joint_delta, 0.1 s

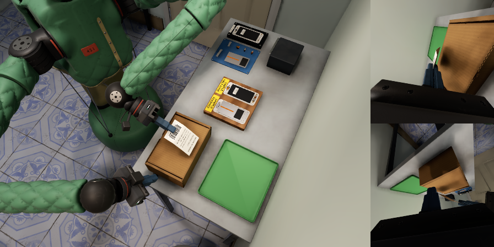R joints 95 56 -83 102 122 -65 -42, 788 -194 144, 6 68 -73, -100 9 0, 0. L joints 121 16 -110 122 -125 102 33, 704 -42 168, 84 33 -42, -40 -15 -91, 0. Torso joints 458. Base. Camera 1064 -232 996, -37 26 -89, 66 75 -6

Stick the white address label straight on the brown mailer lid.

R501500500500500500501500 L497486504489500504503501 B500500500
